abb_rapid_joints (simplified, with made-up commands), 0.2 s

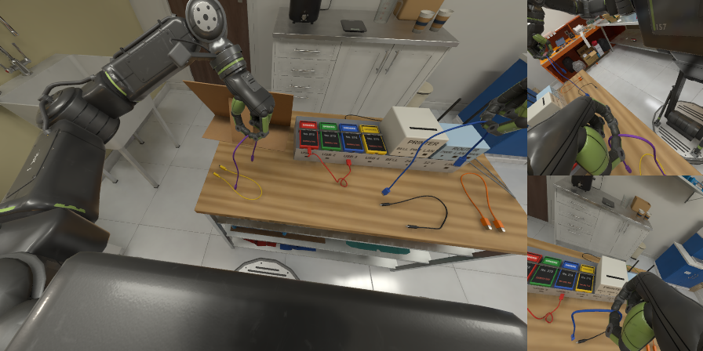R joints 96 87 -66 118 81 -86 55, 418 -392 363, 6 17 -98, 93 -36 0, 0, tips 18 36 106, 20 49 108, 7 45 63, -10 43 56, -22 42 51. L joints 84 33 -66 94 120 -92 -40, 394 73 299, -17 7 -98, 32 95 1, 0, tips 18 -36 106, 21 -48 108, 7 -45 63, -10 -43 56, -22 -41 51. Torso joints 469. Base. Head 7 57. Camera 93 7 604, 54 7 -84, 12 -99 0
T_ROB_R: MoveAbsJ [96.0,86.6,-65.7,118.1,80.8,-86.5,54.7], v10, fine, tool0;
T_ROB_R: g_MoveTo 0.0;
T_ROB_R: Set_thumb [17.5,35.7,106.3];
T_ROB_R: Set_index [19.5,49.2,107.7];
T_ROB_R: Set_middle [6.9,45.3,62.7];
T_ROB_R: Set_ring [-9.9,42.8,56.1];
T_ROB_R: Set_little [-21.9,42.0,51.0];
T_ROB_L: MoveAbsJ [84.0,33.5,-65.9,94.1,119.6,-91.8,-39.6], v10, fine, tool0;
T_ROB_L: g_MoveTo 0.0;
T_ROB_L: Set_thumb [18.1,-36.2,106.3];
T_ROB_L: Set_index [20.9,-48.2,107.7];
T_ROB_L: Set_middle [6.7,-44.8,62.7];
T_ROB_L: Set_ring [-10.3,-43.4,55.7];
T_ROB_L: Set_little [-22.1,-41.5,50.6];
Set_torso [468.8];
Set_base [0.0,0.0,0.0];
Set_head [7.0,56.8];

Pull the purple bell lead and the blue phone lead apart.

T_ROB_R: MoveAbsJ [96.2,86.4,-65.5,118.0,80.9,-86.8,54.6], v10, fine, tool0;
T_ROB_R: g_MoveTo 0.2;
T_ROB_R: Set_thumb [18.4,40.9,104.2];
T_ROB_R: Set_index [20.7,43.6,104.1];
T_ROB_R: Set_middle [6.9,45.0,62.7];
T_ROB_R: Set_ring [-10.0,42.9,55.7];
T_ROB_R: Set_little [-21.3,41.2,51.6];
T_ROB_L: MoveAbsJ [83.9,32.0,-67.4,96.4,116.9,-86.2,-33.5], v150, fine, tool0;
T_ROB_L: Set_thumb [18.1,-42.2,103.3];
T_ROB_L: Set_index [20.9,-43.2,104.2];
T_ROB_L: Set_middle [6.7,-44.8,63.0];
T_ROB_L: Set_ring [-10.6,-43.3,55.9];
T_ROB_L: Set_little [-21.5,-41.4,51.0];
Set_torso [467.2];
